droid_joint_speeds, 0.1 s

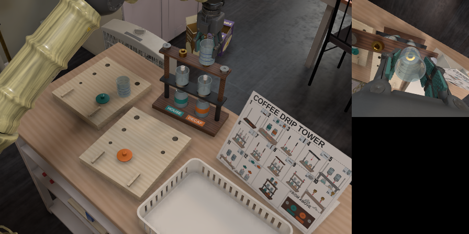R joints 131 22 -9 66 -8 -62 -8, 870 -571 1230, 0 0 -100, -19 -98 0, 57. Torso joints 816. Base. Camera -210 -840 2089, 63 22 -75, 35 -94 2

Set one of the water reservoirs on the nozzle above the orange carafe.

[-0.02, 0.00, 0.01, 0.00, 0.00, 0.02, 0.00, 0.61, -0.003, 0.000, 0.000, 0.00]
